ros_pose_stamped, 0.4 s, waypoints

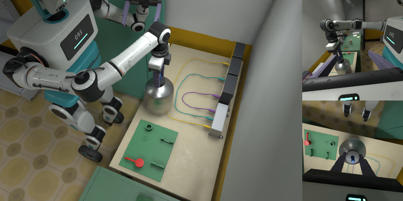R 493 27 190, 0 0 -100, -7 100 0, 52. L 346 164 346, 19 -93 -31, -98 -20 0, 128. Base. Camera 709 -528 927, -23 50 -83, 92 38 -3
right_pose: {position: {x: 0.4933, y: 0.0271, z: 0.1905}, orientation: {x: 0.033, y: -0.999, z: 0.000, w: 0.002}}
right_gripper: {position: 0.0516}
left_pose: {position: {x: 0.3460, y: 0.1645, z: 0.3461}, orientation: {x: 0.627, y: -0.510, z: 0.456, w: 0.372}}
left_gripper: {position: 0.1280}
base: {forward: 0.0000, left: 0.0000, turn_left: 0.000}

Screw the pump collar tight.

right_pose: {position: {x: 0.4933, y: 0.0274, z: 0.1882}, orientation: {x: -0.374, y: -0.927, z: 0.003, w: 0.003}}
right_gripper: {position: 0.0417}
left_pose: {position: {x: 0.3464, y: 0.1646, z: 0.3460}, orientation: {x: 0.627, y: -0.510, z: 0.455, w: 0.373}}
